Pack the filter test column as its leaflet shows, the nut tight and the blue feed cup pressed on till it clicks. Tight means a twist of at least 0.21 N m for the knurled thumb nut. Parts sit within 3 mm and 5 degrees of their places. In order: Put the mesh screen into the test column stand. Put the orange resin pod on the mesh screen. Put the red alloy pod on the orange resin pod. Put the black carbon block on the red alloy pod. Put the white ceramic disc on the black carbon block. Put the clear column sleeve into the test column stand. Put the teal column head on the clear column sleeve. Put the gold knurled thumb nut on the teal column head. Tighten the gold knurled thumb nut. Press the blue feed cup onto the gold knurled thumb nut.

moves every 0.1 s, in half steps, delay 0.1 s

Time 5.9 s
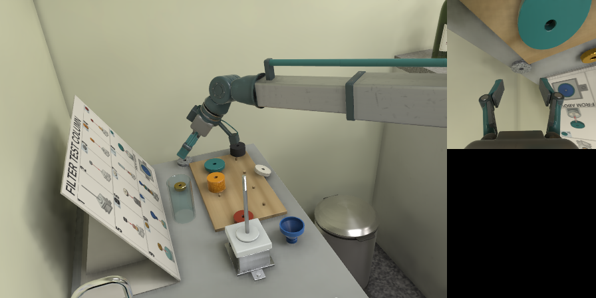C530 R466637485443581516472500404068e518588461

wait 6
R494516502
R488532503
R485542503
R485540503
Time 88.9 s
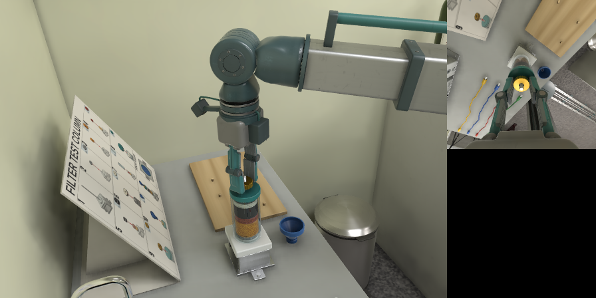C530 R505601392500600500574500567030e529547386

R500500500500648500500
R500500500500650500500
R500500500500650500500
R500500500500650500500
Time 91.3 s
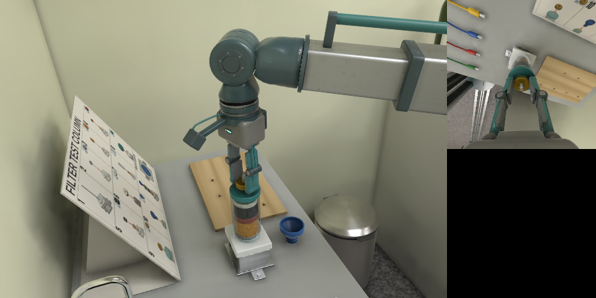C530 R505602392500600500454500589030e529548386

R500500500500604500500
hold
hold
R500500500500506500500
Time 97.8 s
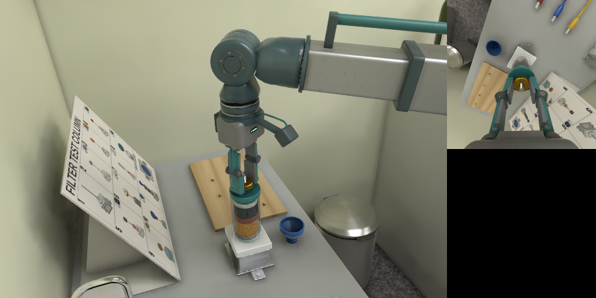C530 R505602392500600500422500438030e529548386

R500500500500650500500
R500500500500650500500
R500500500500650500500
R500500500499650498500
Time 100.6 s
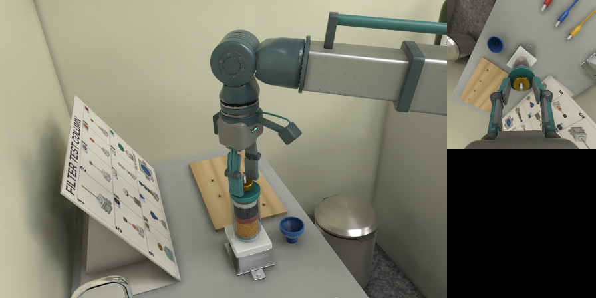C530 R505602392500600500464500407043e529548386

R500500500500352500500
R500500500500352500500
R500500500500350500500
R500500500500350500500
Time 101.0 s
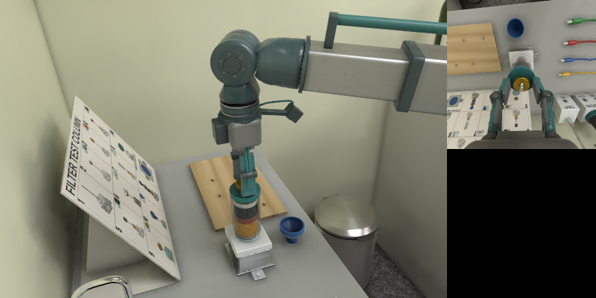C530 R505602392500600500544500410043e529548386

R500500500500350500500
R500500500500350500500
R500500500500350500500
R500500500500350500500
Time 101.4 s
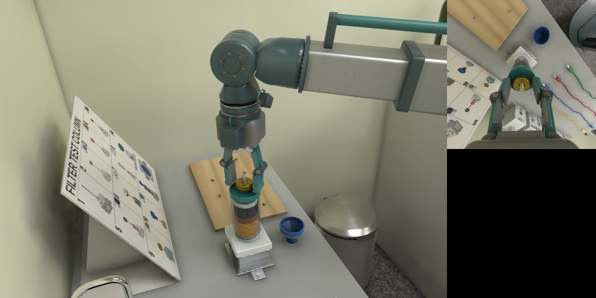C530 R505602392500600500596500472043e529548386

R500500500500350500500
R500500500500350500500
R500500500500350500500
R500500500500358500500
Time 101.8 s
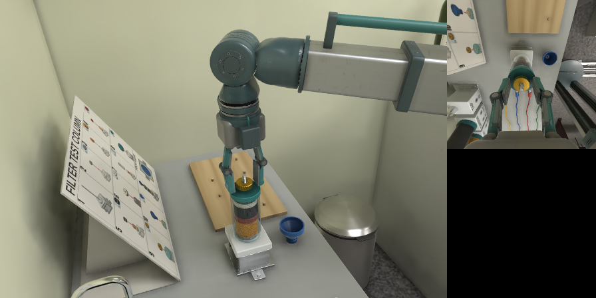C530 R505602392500600500585500552043e529548386

R500500500500396500500
hold
hold
R500500500500494500460
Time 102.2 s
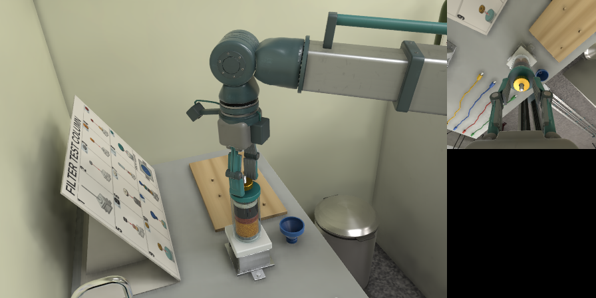C530 R505602392500600500546500589043e529548386

R500500500500498500460
R500500500500500500460
hold
R500500500500500500466
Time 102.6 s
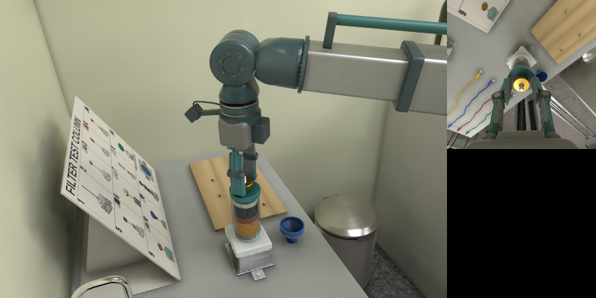C530 R505602392500600500544500590030e529548386

hold
hold
hold
R500500500500546500500
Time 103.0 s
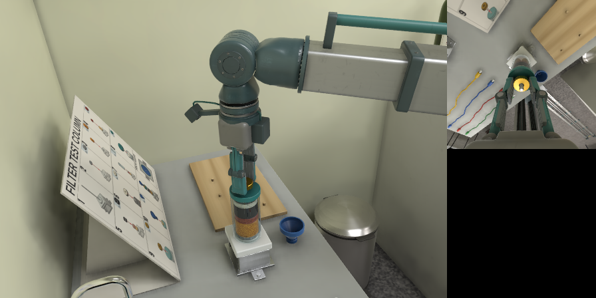C530 R505602392500600500544500590030e529548386

R500500500500592500500
R500500500500632500500
R500500500500646500500
R500500500500648500500
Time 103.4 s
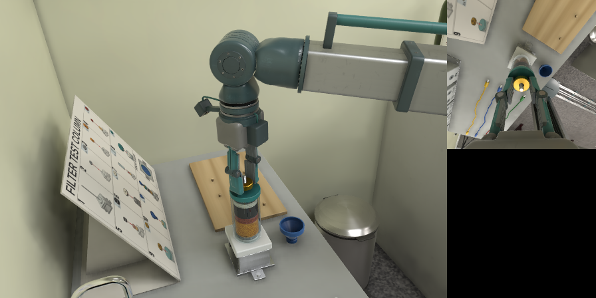C530 R505602392500600500581500559030e529548386

R500500500500650500500
R500500500500650500500
R500500500500650500500
R500500500500650500500
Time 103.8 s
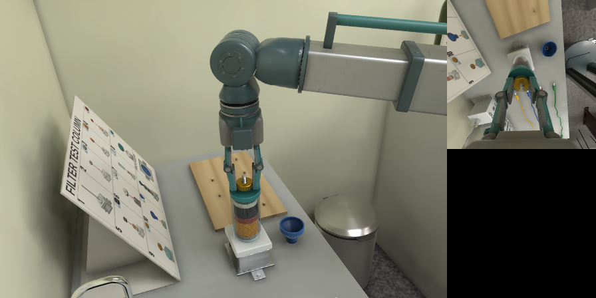C530 R505602392500600500598500481030e529548386

R500500500500650500500
R500500500500650500500
R500500500500650500500
R500500500500650500500
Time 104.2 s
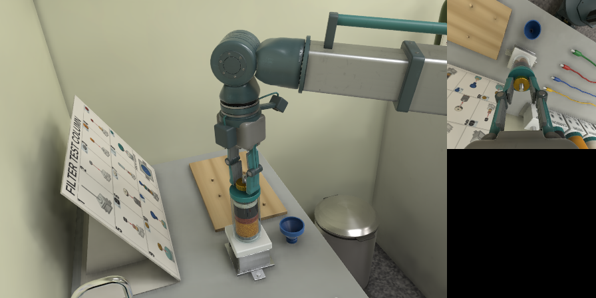C530 R505602392500600500552500415030e529548386

R500500500500650500500
R500500500500650500500
R500500500500650500500
R500500500500650500500
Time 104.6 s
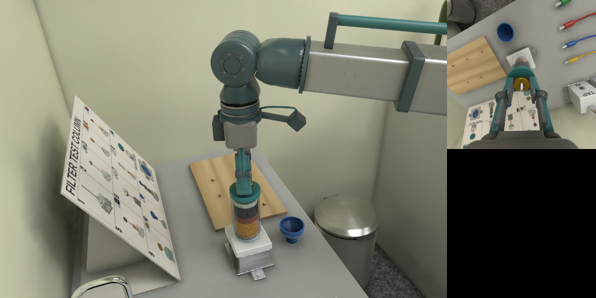C530 R505602392500600500472500404030e529548386

R500500500500650500500
R500500500500650500500
R500500500500650500500
R500500500500650500500
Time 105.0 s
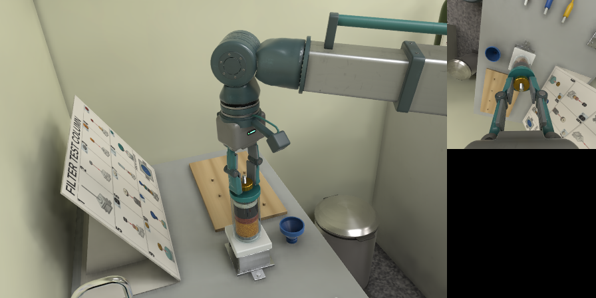C530 R505602392500600500410500455030e529548386

R500500500500650500500
R500500500500650500500
R500500500500650500500
R500500500500650500500
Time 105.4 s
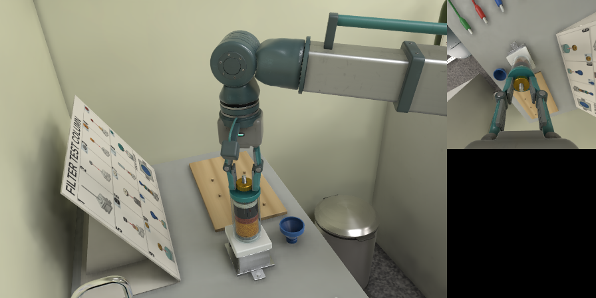C530 R505602392500600500407500536030e529548386

R500500500500650500500
R500500500500650500500
R500500500500642500513
R500500500500604500500
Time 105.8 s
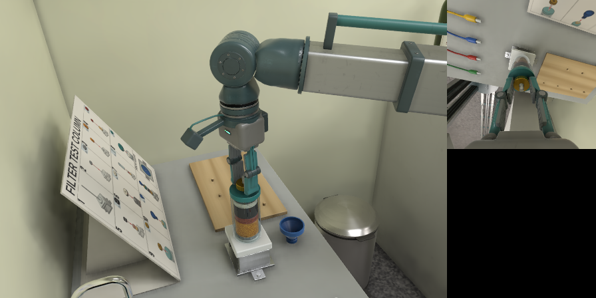C530 R505602392500600500463500593030e529548386

hold
hold
R500500500500506500500
hold
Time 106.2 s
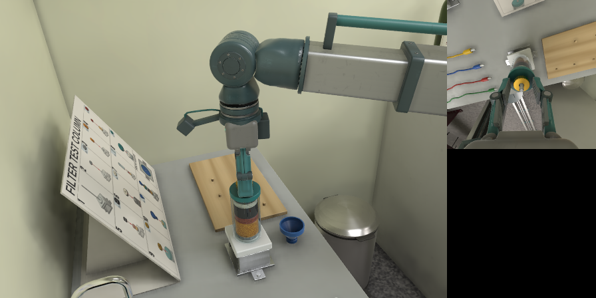C530 R505602392500600500498500600043e529548386

R500500500500494500500
R500500500500454500500
R500500500500410500500
R500500500500372500500
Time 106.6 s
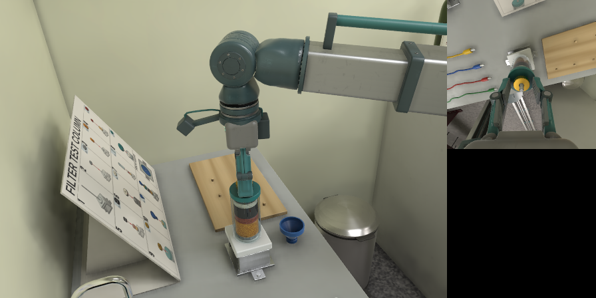C530 R505602392500600500487500599043e529548386

R500500500500356500500
R500500500500352500500
R500500500500350500500
R500500500500350500500
